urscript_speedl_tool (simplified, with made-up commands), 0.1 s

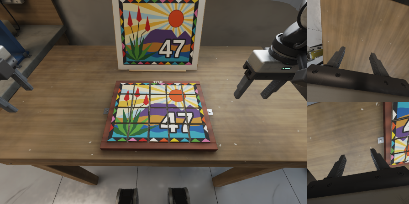R 273 290 250, 0 100 -1, -100 0 0, 66. L -366 291 239, 0 100 0, 1 0 100, 66. Base. Head -1 53. Camera 387, 0 80 61, 100 0 0

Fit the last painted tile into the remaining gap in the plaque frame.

halt
